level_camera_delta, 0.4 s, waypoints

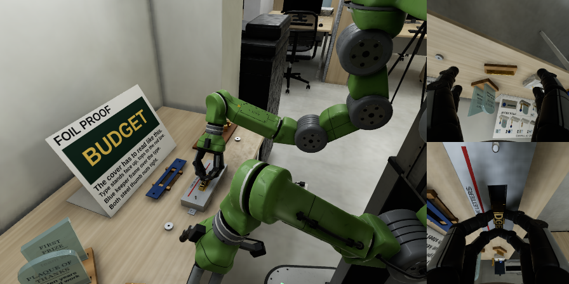R -33 602 658, -19 87 -45, 92 0 -40, 9, tips 18 -11 146, 18 14 146, -18 5 145, -18 -5 145. L -51 492 263, -47 88 -1, 1 0 -100, 126, tips 18 74 147, 18 -74 147, -18 -74 147, -18 74 147. Base. Camera 1478, -1 57 82, 100 1 0

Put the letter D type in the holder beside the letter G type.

R500500499500500500502t500499500i500501500m500501500r500499500 L500500500m500500500r500500500 B500500500
